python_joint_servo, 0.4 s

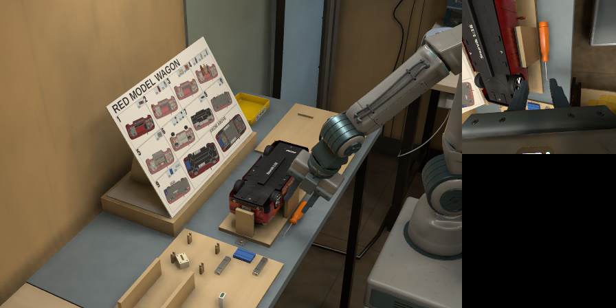R joints -22 -7 20 137 -23 34 150, 355 195 98, 40 0 -92, -92 0 -40, 36. Torso joints 368. Camera -48 1219 983, 40 -72 -57, -88 -48 -2
arm.servo_j([-0.387, -0.129, 0.342, 2.396, -0.410, 0.593, 2.612])
arm.gripper.move(0.036)
torso.move(0.368)

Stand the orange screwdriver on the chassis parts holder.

arm.servo_j([-0.358, -0.029, 0.390, 2.462, -0.602, 0.472, 2.826])
